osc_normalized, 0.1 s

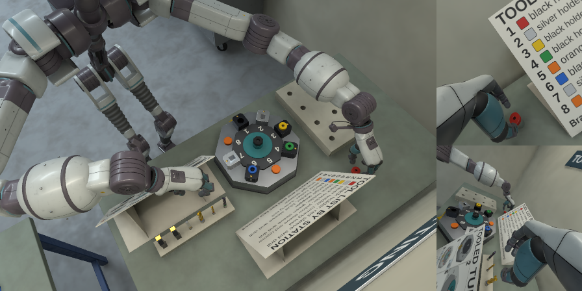R 716 -157 291, 1 0 -100, 64 77 1, 38, tips 21 29 154, 34 87 154, 9 87 154. L 1030 368 74, 6 -2 -100, -97 25 -6, 24, tips 21 -27 153, 22 -89 155, 9 -54 92. Base. Camera 1031 -276 1164, -37 28 -89, 71 70 -7

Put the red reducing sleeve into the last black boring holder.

[0.000, 0.000, 0.000, 0.000, 0.000, 0.000, 0.35, 0.000, 0.000, 0.000, 0.000, 0.000, 0.000, 0.000, 0.000, 0.000, 0.001, -0.006, -0.044, 0.000, 0.000, 0.000, 0.60, 0.000, 0.000, 0.000, 0.000, 0.000, 0.000, 0.000, 0.000, 0.000, 0.000, 0.000, 0.000]
